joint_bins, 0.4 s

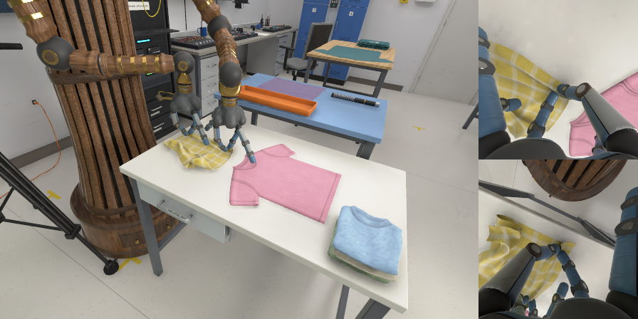R joints -67 9 7 84 -1 -93 -32, 335 218 718, 0 0 -100, -4 100 0, 0, tips 0 -9 179, 144 0 160, 0 10 179, -145 0 158. L joints 78 37 -111 96 34 -82 -56, 528 292 719, 0 0 -100, -4 100 0, 3, tips 0 10 179, 146 0 157, 0 -12 179, -146 0 157. Torso joints 478. Base. Camera 1191 -205 1231, -63 53 -57, 61 79 6

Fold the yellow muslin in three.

128 128 128 128 128 128 128 0 128 140 121 126 128 130 128 112 118 130 128 130 128 128 128 128 128 128 128 0 128 120 124 126 128 130 128 139 122 130 128 130 128 128 128 128
